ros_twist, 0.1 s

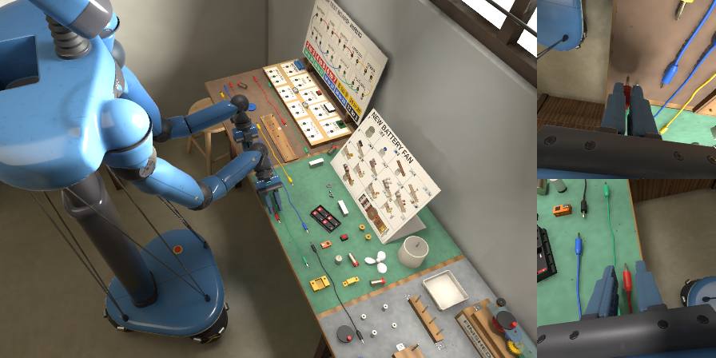R 487 -157 50, 1 -77 -64, -100 -1 0, 25. L 490 138 49, 0 -38 -93, 100 1 0, 10. Base. Camera 146 -923 1339, 23 56 -80, 93 -37 0

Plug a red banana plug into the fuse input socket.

right_twist: {linear: {x: 0.008, y: -0.008, z: -0.034}, angular: {x: -0.02, y: 0.01, z: -0.08}}
right_gripper: {position: 0.017}
left_twist: {linear: {x: 0.000, y: 0.000, z: 0.000}, angular: {x: 0.00, y: 0.00, z: 0.00}}
left_gripper: {position: 0.000}
cmd_vel: {linear: {x: 0.000, y: 0.000}, angular: {z: 0.00}}
